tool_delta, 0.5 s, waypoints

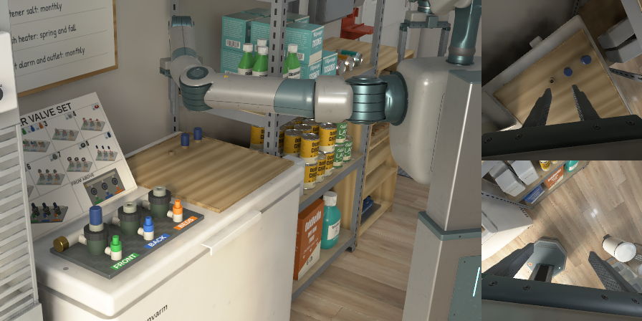R 600 530 2076, 0 100 0, 97 0 23, 128. L -164 684 1992, 1 100 -1, 86 0 51, 48. Base. Camera 1691, 1 40 92, 100 -4 0

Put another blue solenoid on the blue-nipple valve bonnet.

R499500500 L527526562500501489500 B500500500
